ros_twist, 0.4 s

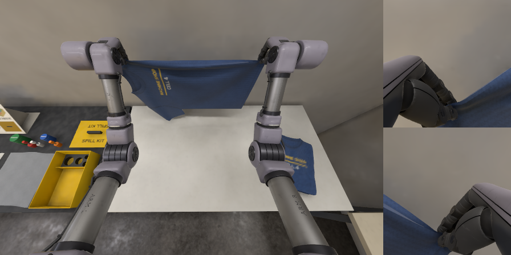R 751 -309 518, 42 1 -91, 91 1 42, 0, tips 13 38 125, 21 52 126, 5 53 126, -11 48 122, -28 48 110. L 746 296 519, 42 0 -91, -91 -1 -42, 0, tips 14 -36 125, 21 -51 126, 5 -51 126, -11 -48 122, -28 -49 110. Base. Head 0 63. Camera 223 0 885, 45 0 -89, 0 -100 0

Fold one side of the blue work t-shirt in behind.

right_twist: {linear: {x: 0.000, y: 0.000, z: 0.032}, angular: {x: 0.00, y: 0.00, z: 0.00}}
right_gripper: {position: 0.000}
right_thumb: {thumb_x: 0.000, thumb_y: 0.000, thumb_z: 0.000}
right_index: {index_x: 0.000, index_y: 0.000, index_z: 0.000}
right_middle: {middle_x: 0.000, middle_y: 0.000, middle_z: 0.000}
right_ring: {ring_x: 0.000, ring_y: 0.000, ring_z: 0.000}
right_little: {little_x: 0.000, little_y: 0.000, little_z: 0.000}
left_twist: {linear: {x: 0.000, y: 0.001, z: 0.032}, angular: {x: 0.00, y: 0.00, z: 0.00}}
left_gripper: {position: 0.000}
left_thumb: {thumb_x: 0.000, thumb_y: 0.000, thumb_z: 0.000}
left_index: {index_x: 0.000, index_y: 0.000, index_z: 0.000}
left_middle: {middle_x: 0.000, middle_y: 0.000, middle_z: 0.000}
left_ring: {ring_x: 0.000, ring_y: 0.000, ring_z: 0.000}
left_little: {little_x: 0.000, little_y: 0.000, little_z: 0.000}
cmd_vel: {linear: {x: 0.000, y: 0.000}, angular: {z: 0.000}}
head: {pan: 0.00, tilt: 0.00}
